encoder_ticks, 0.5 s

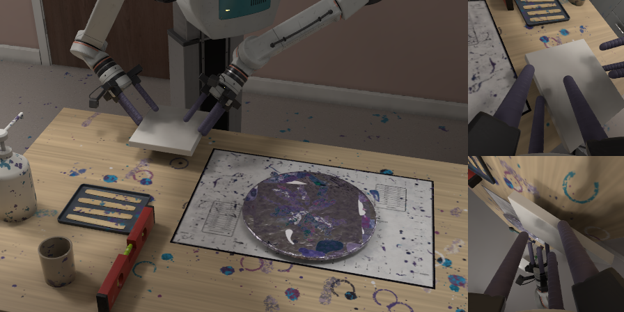R joints 133 24 -63 142 -116 102 -123, 317 -448 89, 72 30 -62, -57 -24 -78, 59. L joints 98 -2 68 101 50 26 69, 435 -345 88, 10 -76 -65, -82 -43 38, 58. Torso joints 704. Camera 1768 -1075 1063, -69 44 -58, 53 85 2
3556,2317,1327,3663,728,3206,647,59,3158,2031,2822,3194,2614,2347,2838,58,704

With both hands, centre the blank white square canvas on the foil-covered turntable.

3543,2260,1375,3661,774,3210,688,58,3189,2038,2794,3166,2718,2283,2789,58,703
